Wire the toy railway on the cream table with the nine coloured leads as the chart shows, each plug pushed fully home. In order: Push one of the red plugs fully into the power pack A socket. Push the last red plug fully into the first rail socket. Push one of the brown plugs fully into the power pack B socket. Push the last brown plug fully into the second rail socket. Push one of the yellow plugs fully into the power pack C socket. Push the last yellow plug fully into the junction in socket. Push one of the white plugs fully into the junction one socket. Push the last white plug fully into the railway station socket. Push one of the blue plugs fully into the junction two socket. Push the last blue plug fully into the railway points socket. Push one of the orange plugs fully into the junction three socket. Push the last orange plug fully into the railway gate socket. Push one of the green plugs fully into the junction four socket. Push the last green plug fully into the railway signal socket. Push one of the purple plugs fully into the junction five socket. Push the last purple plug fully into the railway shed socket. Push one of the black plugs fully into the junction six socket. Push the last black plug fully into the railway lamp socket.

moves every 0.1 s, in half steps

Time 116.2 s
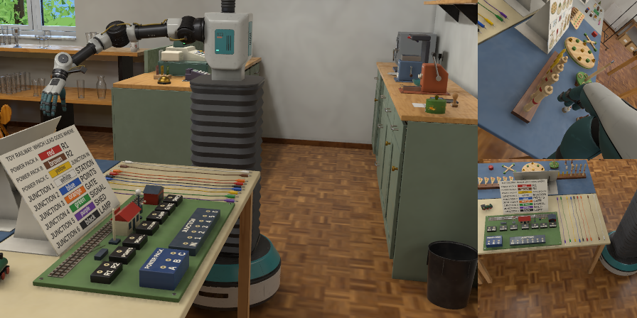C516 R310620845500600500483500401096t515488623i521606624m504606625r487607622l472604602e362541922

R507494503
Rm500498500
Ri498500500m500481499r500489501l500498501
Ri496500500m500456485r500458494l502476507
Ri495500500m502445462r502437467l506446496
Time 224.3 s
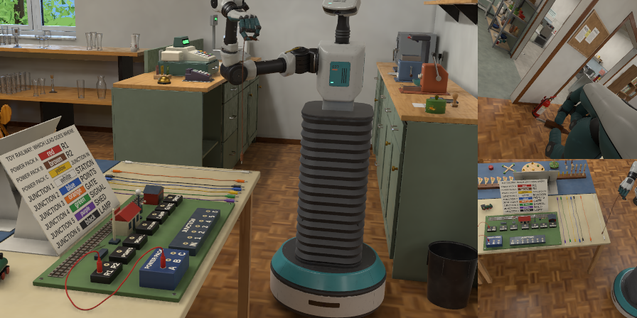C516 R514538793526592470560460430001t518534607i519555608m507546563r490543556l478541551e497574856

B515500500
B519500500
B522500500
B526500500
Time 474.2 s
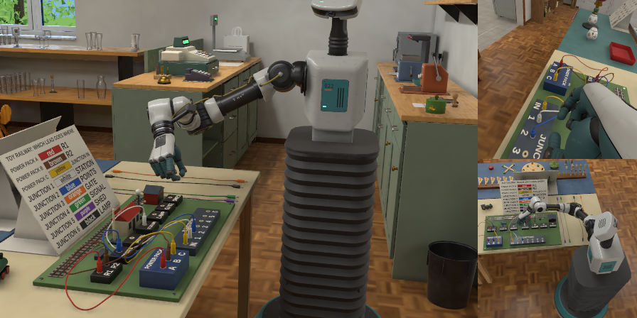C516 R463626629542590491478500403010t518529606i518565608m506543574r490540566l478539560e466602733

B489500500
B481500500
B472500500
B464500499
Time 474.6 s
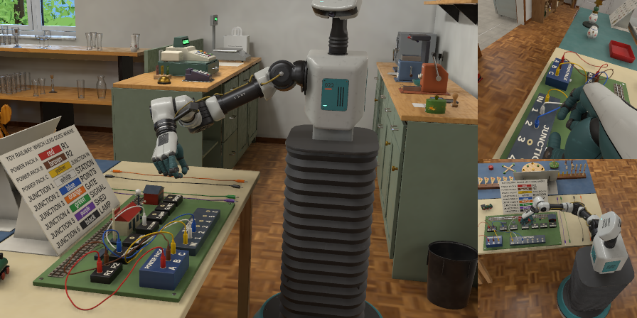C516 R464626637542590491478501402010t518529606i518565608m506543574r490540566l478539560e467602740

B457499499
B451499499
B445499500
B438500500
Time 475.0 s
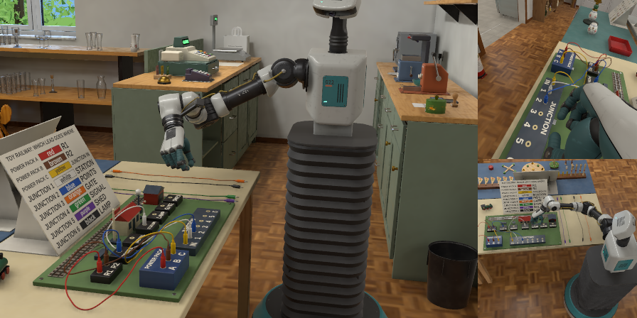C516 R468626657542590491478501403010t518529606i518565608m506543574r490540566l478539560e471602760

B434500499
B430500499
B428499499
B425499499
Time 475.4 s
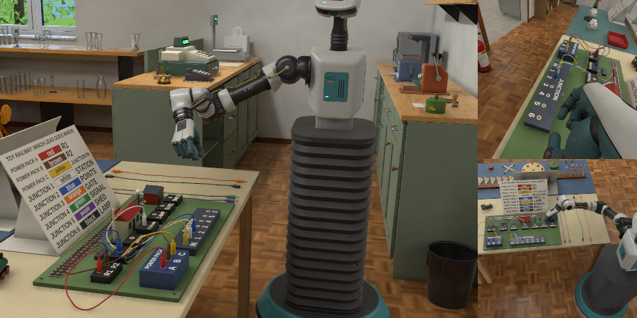C516 R473626686542590491477500403010t518529606i518565608m506543574r490540566l478539560e476602787

B424499499
B423499499
B425499499
B425500499
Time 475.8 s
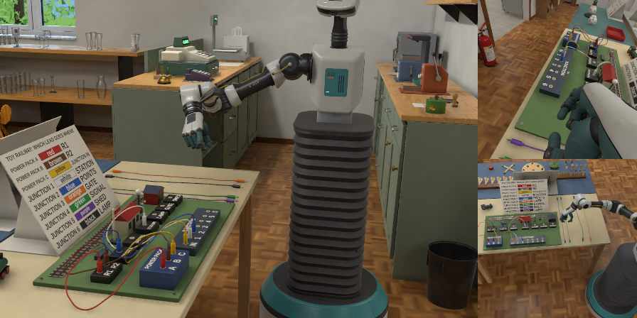C516 R478626717542590490477500403010t518529606i518565608m506543574r490540566l478539560e482603818

B429500499
B432500499
B436499499
B441499499
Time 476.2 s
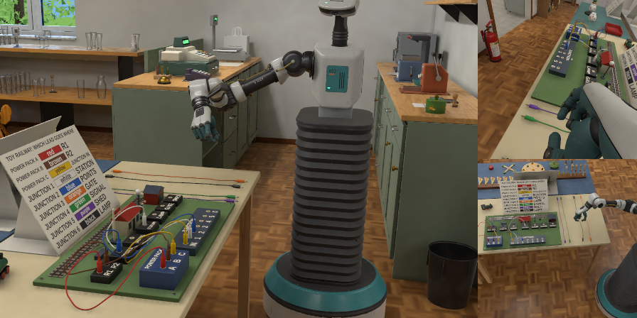C516 R483626745542590490477500403010t518529606i518565608m506543574r490540566l478539560e487603846

B447499499
B454500499
B460500500
B468500500
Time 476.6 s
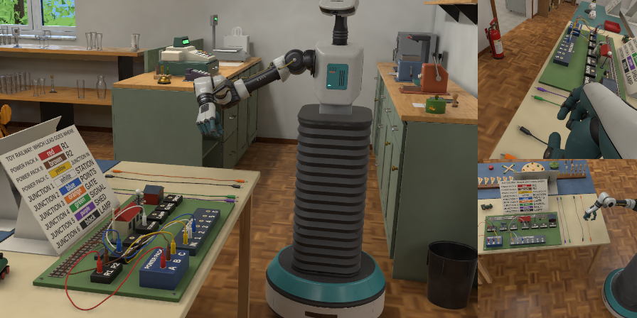C516 R486626763542590490477500403010t518529606i518565608m506543574r490540566l478539560e491603865

B476500500
B484500500
B492500500
hold
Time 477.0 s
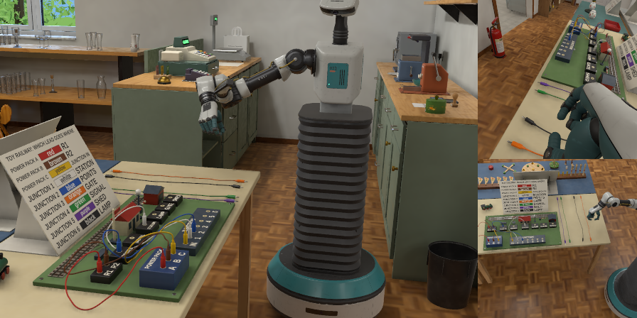C516 R487626769542590490477500403010t518529606i518565608m506543574r490540566l478539560e492603872

hold
hold
hold
hold
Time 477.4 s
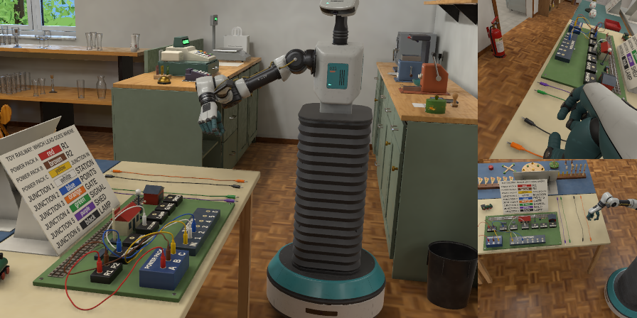C516 R487626768542590490477501403010t518529606i518565608m506543574r490540566l478539560e492603872

R513516501
R524540499
R536566495
R542580492
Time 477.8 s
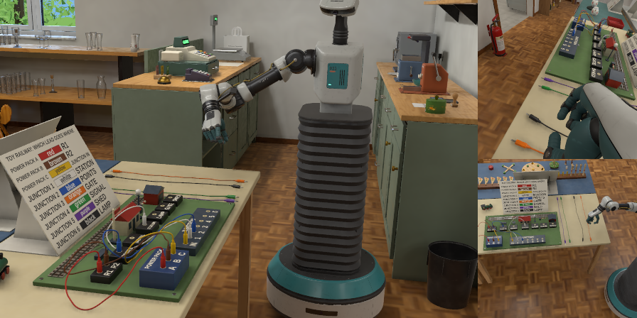C516 R491633767542590490477500403010t518529606i518565608m506543574r490540566l478539560e495608872

R548594493499502502500
R550596493
R550596493
R545592494
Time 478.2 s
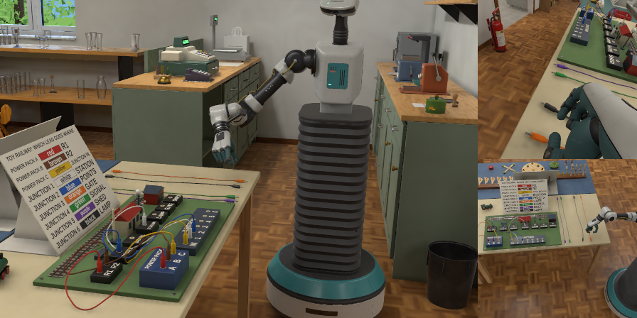C516 R500653766541590490476500403010t518529606i518565608m506543574r490540566l478539560e507623871

R536582497
R524570499
R511552500
R506538500
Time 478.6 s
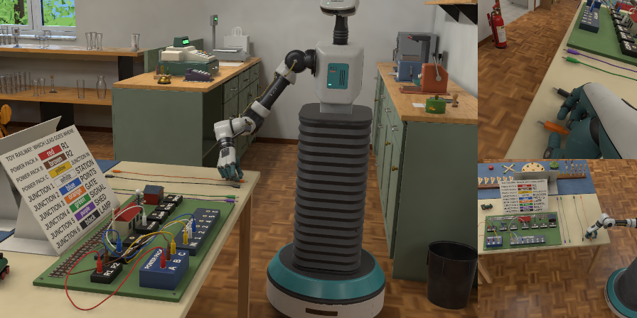C516 R505670765541590490476500403010t518529606i518565608m506543574r490540566l478539560e517632869

R502518501
hold
hold
Rt500505500i501495500
hold
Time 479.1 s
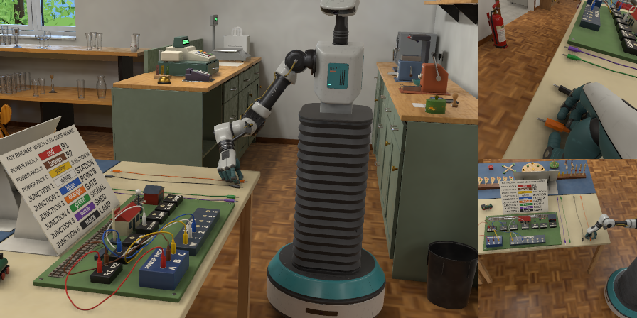C516 R505671765541591490476500403009t518529606i518563608m506543574r490540566l478539560e518632869

hold
Ri500495500
Rt499502501
Ri500496500
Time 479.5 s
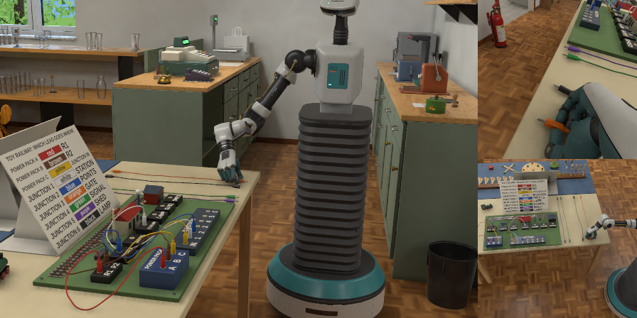C516 R505671765541591490476500403002t518534606i518558608m506543574r490540566l478539560e518632869

Rt499500499i500499499l501500499
Rt500502498i501497498m500500497r500500498l501500498
Rr500500497l501500497
Rt500504499i501496499m500500497r500500497
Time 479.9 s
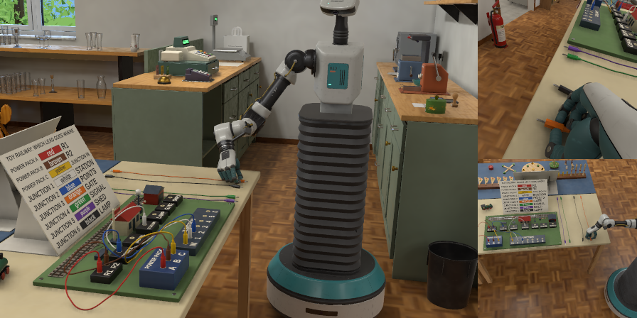C516 R505671765541591490476500403001t518534605i519557607m507543573r490540565l479539559e518632869

Rm500500497r500500497l501500497
Rt500504499i500496499m500500497r500500497
Ri500496498m500500497r500500497l500500498
R502494501t500506497i501494497m500500497r500500497l500500498
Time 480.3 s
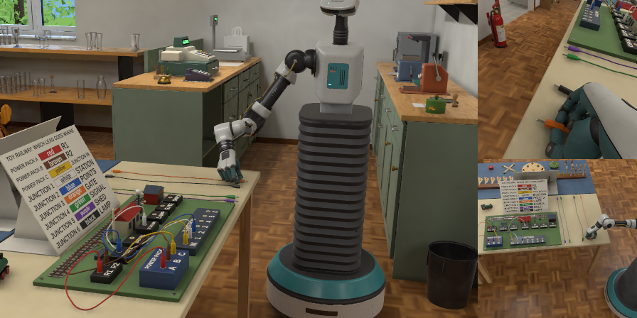C516 R505671765541591490476500403001t518534606i519556607m507543568r490540560l479539555e518632869

R501474503t501511494i502489494m500500497r500501498l500501498
R501448503497498501500t501514493i502487493m500500497r500501498
R497418503494492504500t501510496i502491496l500501498
R490400505491484507500t501507497i501493497m500501498r499501498
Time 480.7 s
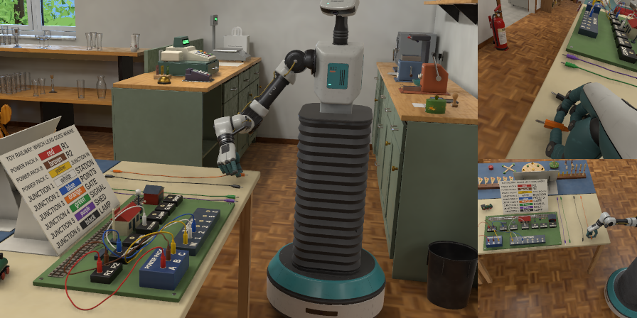C516 R505663765540591489478498403000t518535606i521556608m507543565r490541558l479540553e514629871

R481390504486476509500
R476388506483472511500t501508496i500492496r500501499l500501499
R476390508480468512500m500501499r500502499
R477390508480468512500t501510495i502491495
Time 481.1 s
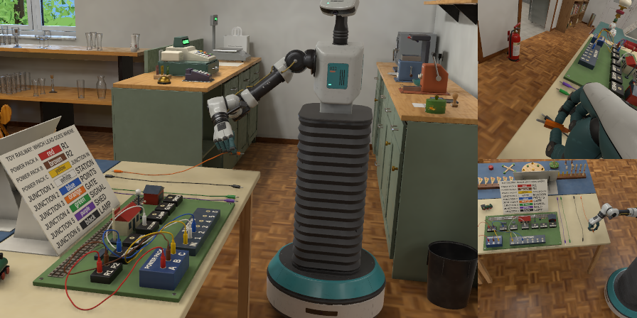C516 R500641766535592486497486401000t518535606i519556608m507545563r490542556l478541551e499614874

R478392507480468512500t501508496i502493496
R476392506480468512500t501510495i501491495
R476394506480468512500t502512493i501489493
R476394508480468512500t501510495i501491495
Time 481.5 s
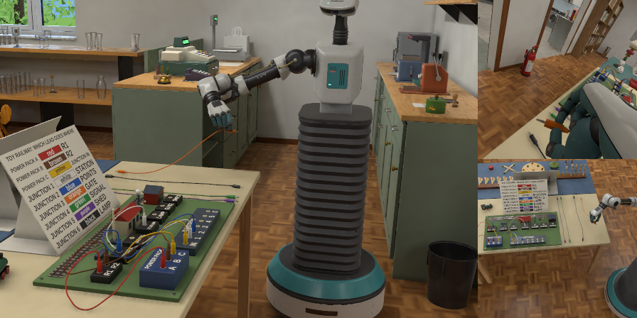C516 R494620767531593481521474406000t518535606i519556608m507545563r490543556l478541551e489597875

R477394508480468512500t501507496i501494496
R476394508480468512500t501508496i502493496
R476392508482468512500t501507496
R477390508482468512500t501509495i502492495
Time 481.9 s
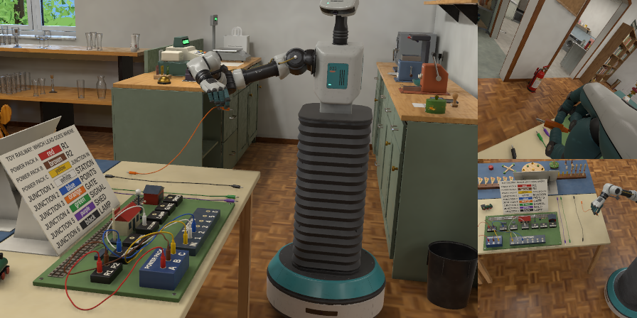C516 R489599768528593475544464417001t519535606i520556608m507545563r490543556l478541551e487589870

R482390508484470509500t501511495i501490494
R486390509486476508500t501513494i501488493
R494392510492484505500t502514492i502487491
R501400513497492503500t502515491i503486490
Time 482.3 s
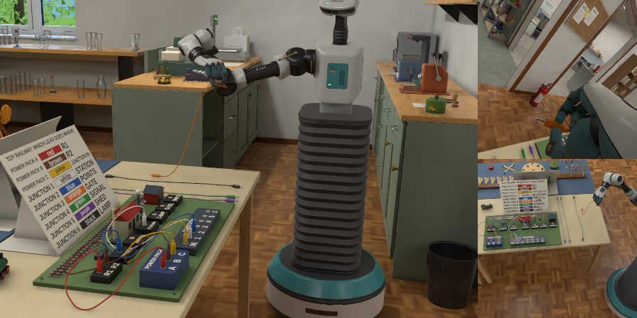C516 R485577769527592470559460430000t519535606i519556608m507545563r490543556l478541551e487585858

R509412514t501511494i502489493
R514426518t500507497i501493496m500500499r500501499l500501499
R518432520
R520436521
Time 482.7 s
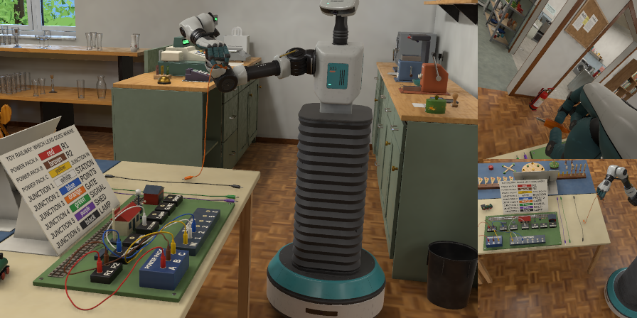C516 R487562773527592471560460431000t518535606i519556608m507545562r490544555l478542550e488580852

R524448516
R525462512
R529472509
R531476508
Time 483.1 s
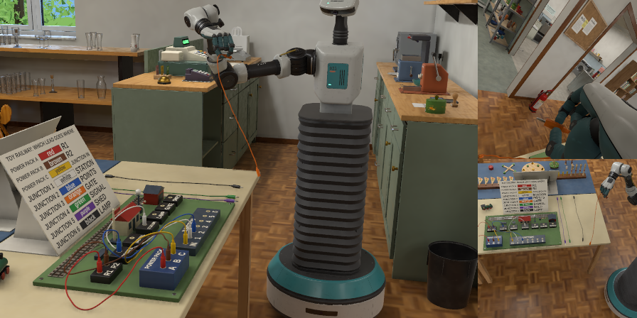C516 R491554775527592471560460431000t518535606i519556608m507545562r490544555l478542550e488578850

R534476507
R535476505
R535478505
R532478506
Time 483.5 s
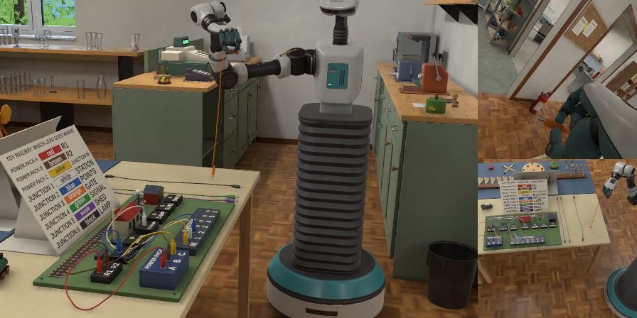C516 R498550776527592471560460431000t518535606i519556608m507545562r490544555l478542550e488578849

R534478507
R532478506
R533478504
R534478507
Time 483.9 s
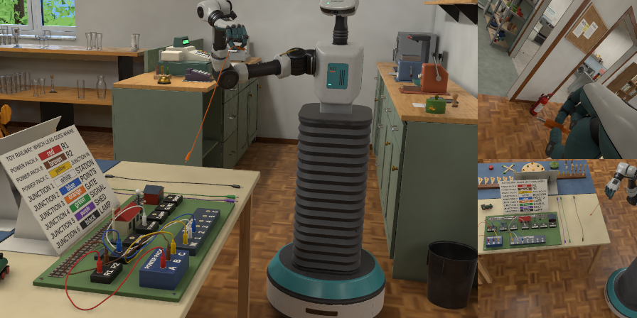C516 R503546777527592471560460431000t518535606i519556608m507545562r490544555l478542550e489577847

R534478507
R530480505
R520486503
hold
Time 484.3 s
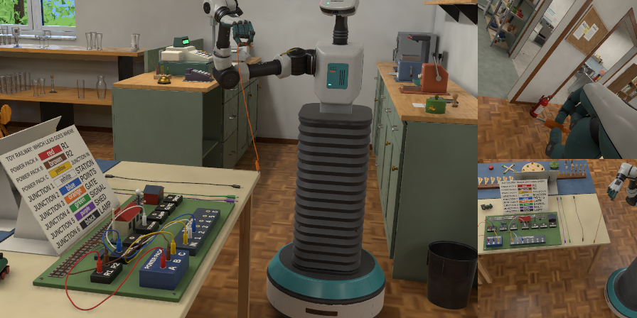C516 R509543777527592470560460431000t518535606i519556608m507545562r490544555l478542550e489577845

hold
hold
hold
hold
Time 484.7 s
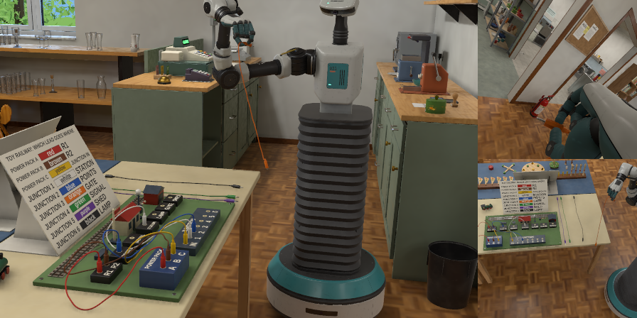C516 R509543777527592471560460431000t518535606i519556608m507545562r490544555l478542550e489577845

hold
hold
hold
hold
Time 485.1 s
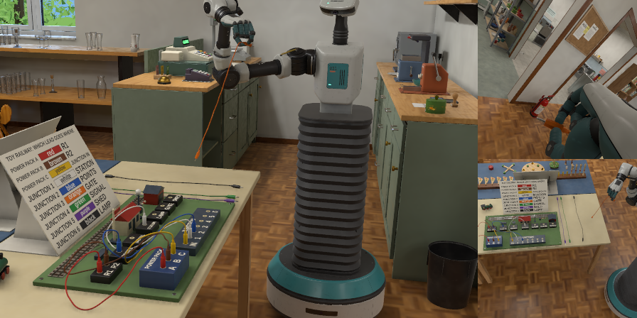C516 R509543777527592471560460431000t518535606i519556608m507545562r490544555l478542550e489577845

hold
hold
hold
hold
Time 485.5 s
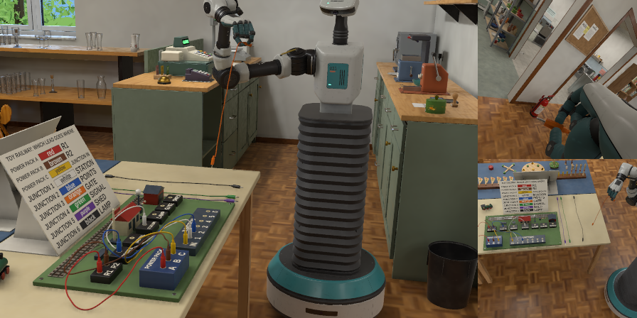C516 R509543777527592471560460431000t518535606i519556608m507545562r490544555l478542550e489577845

hold
hold
hold
hold
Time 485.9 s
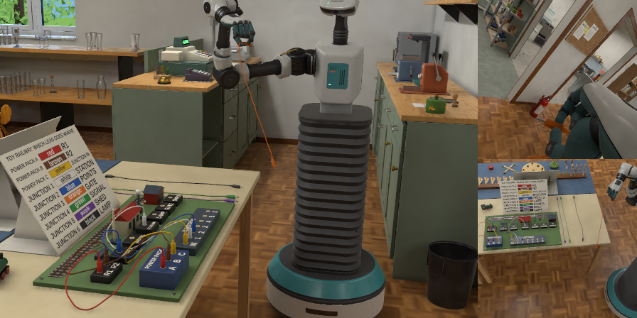C516 R509543777527592471560460431000t518535606i519556608m507545562r490544555l478542550e489577845

hold
hold
hold
hold
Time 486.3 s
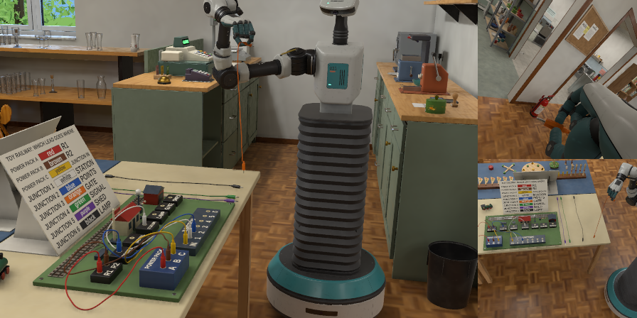C516 R509543777527592471560460431000t518535606i519556608m507545562r490544555l478542550e489577845

hold
hold
hold
hold
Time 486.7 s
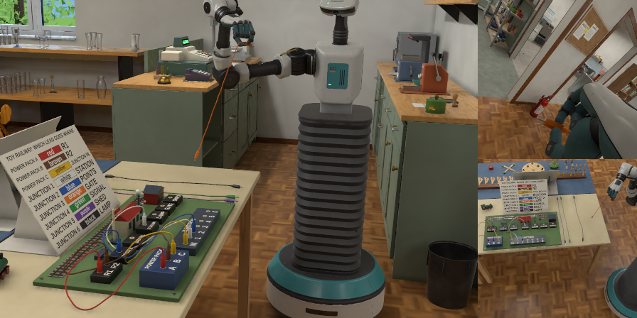C516 R509543777527592471560460431000t518535606i519556608m507545562r490544555l478542550e489577845

hold
hold
hold
hold
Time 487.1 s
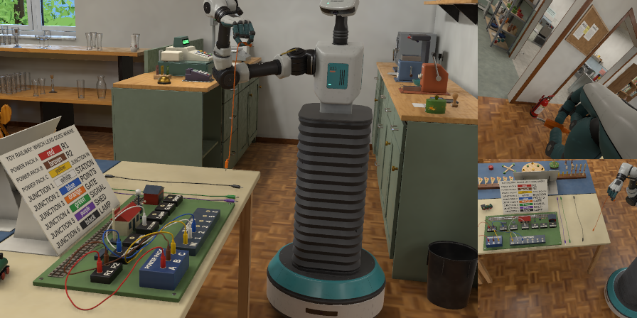C516 R509543777527592471560460431000t518535606i519556608m507545562r490544555l478542550e489577845

hold
hold
hold
hold
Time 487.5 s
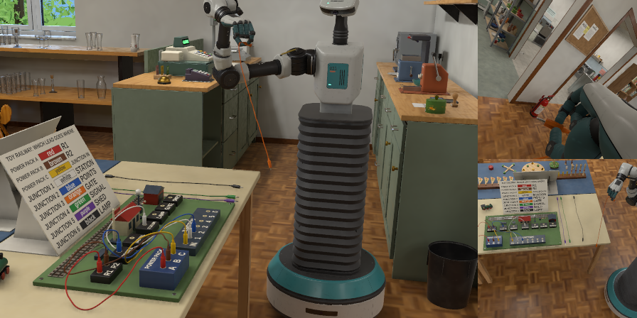C516 R509543777527592471560460431000t518535606i519556608m507545562r490544555l478542550e489577845

hold
hold
hold
hold
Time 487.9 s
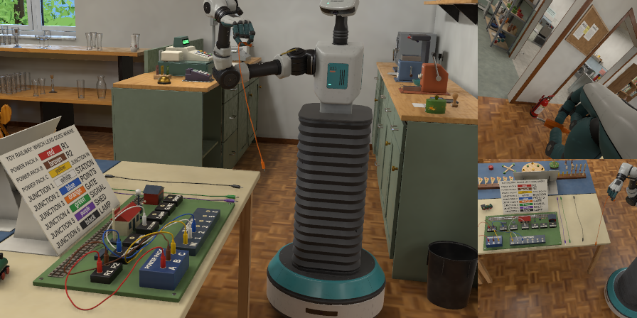C516 R509543777527592471560460431000t518535606i519556608m507545562r490544555l478542550e489577845

hold
hold
hold
hold
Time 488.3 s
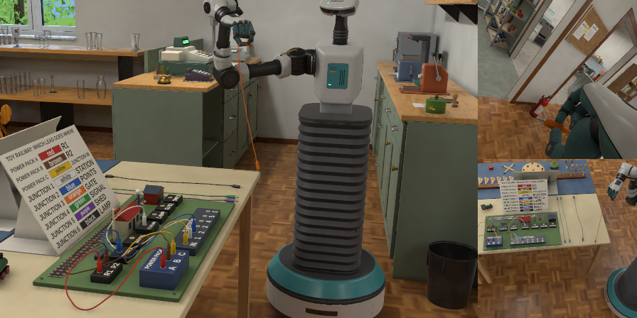C516 R509543777527592471560460431000t518535606i519556608m507545562r490544555l478542550e489577845

hold
hold
hold
hold
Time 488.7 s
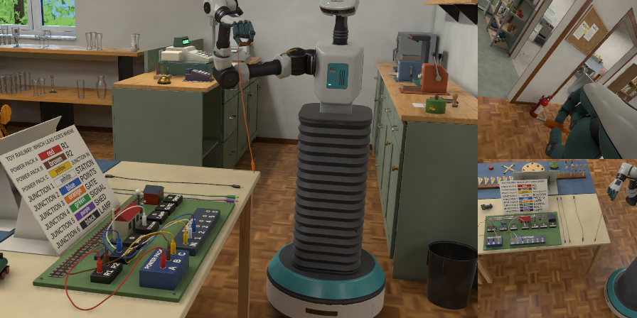C516 R509543777527592471560460431000t518535606i519556608m507545562r490544555l478542550e489577845

hold
hold
hold
hold
